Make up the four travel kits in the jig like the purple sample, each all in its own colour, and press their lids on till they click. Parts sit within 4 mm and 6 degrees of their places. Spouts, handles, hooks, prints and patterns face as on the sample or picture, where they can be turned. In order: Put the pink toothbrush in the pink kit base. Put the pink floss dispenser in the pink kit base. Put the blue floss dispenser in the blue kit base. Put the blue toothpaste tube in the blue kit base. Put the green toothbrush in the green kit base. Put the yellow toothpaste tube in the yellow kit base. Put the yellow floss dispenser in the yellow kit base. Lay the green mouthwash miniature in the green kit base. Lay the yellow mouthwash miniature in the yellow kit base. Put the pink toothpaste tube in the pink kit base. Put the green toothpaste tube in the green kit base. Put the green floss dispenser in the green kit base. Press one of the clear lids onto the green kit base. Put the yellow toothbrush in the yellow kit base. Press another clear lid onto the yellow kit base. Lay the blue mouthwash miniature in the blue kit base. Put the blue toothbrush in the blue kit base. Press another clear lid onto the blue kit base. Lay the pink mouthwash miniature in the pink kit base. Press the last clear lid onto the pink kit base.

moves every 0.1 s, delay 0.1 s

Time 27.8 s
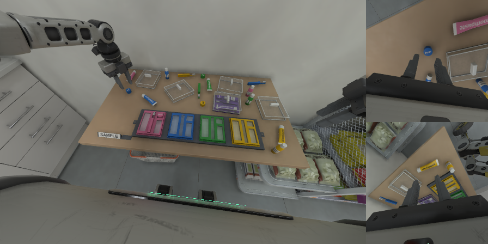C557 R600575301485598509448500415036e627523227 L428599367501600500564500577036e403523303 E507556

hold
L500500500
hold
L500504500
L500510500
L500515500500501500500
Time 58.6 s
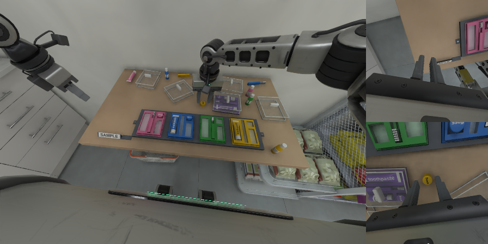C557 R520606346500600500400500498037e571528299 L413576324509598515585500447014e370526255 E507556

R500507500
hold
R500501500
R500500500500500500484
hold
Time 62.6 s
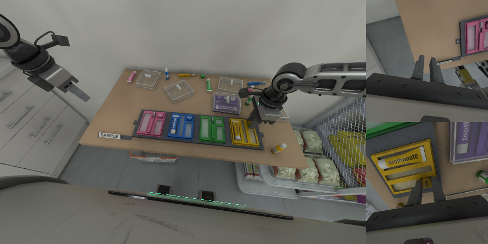C557 R566605316500600500511500599023e613520271 L413576324509598515585500447014e370526255 E507556

hold
hold
R500497500
R500492500
R500483503499501498500
R500473507497503495500
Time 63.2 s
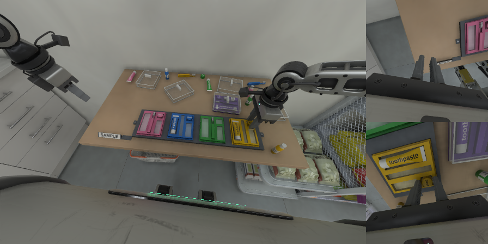C557 R566603316500600500511500599028e613519271 L413576324509598515585500447014e369526255 E507556

R501470519495507489506
R503474535493510481500
R503483546492512476500e443488550
R502491548493512476500e435497548
R503496545495511477500
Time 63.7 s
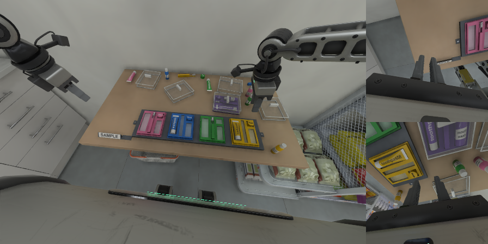C557 R567590335532594485530505595034e591513290 L413576324509598515585500447014e370526255 E507556

R503500540496509480500
R502503534497506484500
R502506523499504489500
R502506513500502494500
R502504505
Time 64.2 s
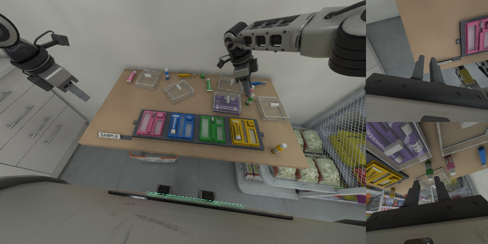C557 R568591350552582476541501591034e566523300 L413576324509598515585500447014e370526255 E507556

hold
hold
hold
R503506499
R506512498
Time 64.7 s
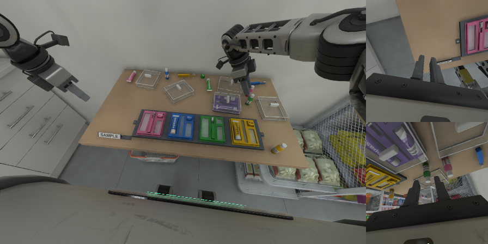C557 R569593350552582476541500591034e566524300 L413576324509598515585500447014e370526255 E507556

R507517497500501500500
R507518496
R507518496500501500500
R507516497
R505513498
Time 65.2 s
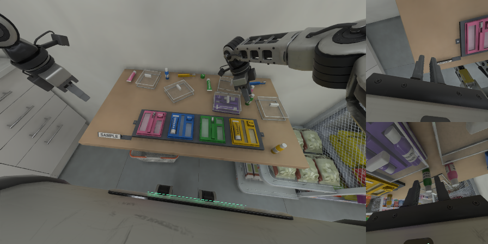C557 R572602348552582475542500591034e568528300 L413576324509598515585500447014e369526255 E507556

R503507499
R502503499
hold
hold
R499500500500500500484
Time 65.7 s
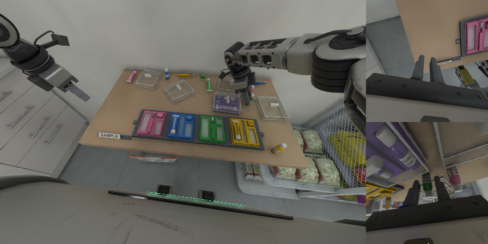C557 R573603348552582475542500591034e569529300 L413576324509598515585500447014e369526255 E507556

hold
hold
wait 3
R500494500
R499487499499499501500
R496476496493494505500
